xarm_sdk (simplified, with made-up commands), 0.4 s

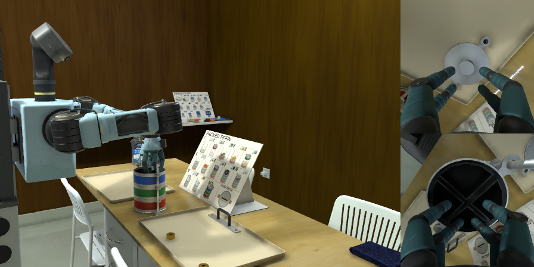R 440 8 156, 4 -5 -100, 73 68 0, 52, tips 19 -34 131, 19 34 131, -19 15 132, -19 -14 132. L 530 257 84, 0 0 -100, 84 54 0, 40, tips 19 28 131, 19 -28 131, -19 -28 131, -19 28 131. Base. Camera -167 -1255 524, 54 83 -16, 84 -54 1
right.set_servo_cartesian([440.5, 8.1, 156.4, 179.9, 3.7, 133.1])
right.set_gripper_position(392)
right.move_thumb(18.5, -33.8, 131.3)
right.move_index(18.6, 34.0, 131.5)
right.move_middle(-18.6, 14.7, 132.2)
right.move_ring(-18.6, -14.0, 132.0)
left.set_servo_cartesian([530.3, 257.0, 83.9, 179.8, 0.0, 122.7])
left.set_gripper_position(301)
left.move_thumb(18.5, 28.0, 131.1)
left.move_index(18.6, -27.8, 131.0)
left.move_middle(-18.6, -27.8, 131.0)
left.move_ring(-18.6, 27.9, 131.0)
base.move(0.0, 0.0, 0.0)

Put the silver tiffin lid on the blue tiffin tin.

right.set_servo_cartesian([440.9, 7.6, 173.4, 179.9, 3.7, 133.0])
right.set_gripper_position(393)
right.move_thumb(18.5, -34.0, 131.4)
right.move_index(18.6, 34.3, 131.5)
right.move_middle(-18.6, 12.2, 132.1)
right.move_ring(-18.6, -11.6, 132.0)
left.set_servo_cartesian([530.2, 256.8, 71.6, 179.8, -0.1, 122.7])
left.set_gripper_position(305)
left.move_thumb(18.5, 28.1, 131.2)
left.move_index(18.6, -28.3, 131.0)
left.move_middle(-18.6, -28.2, 130.9)
left.move_ring(-18.6, 28.4, 130.9)
base.move(-0.2, 0.0, 0.0)
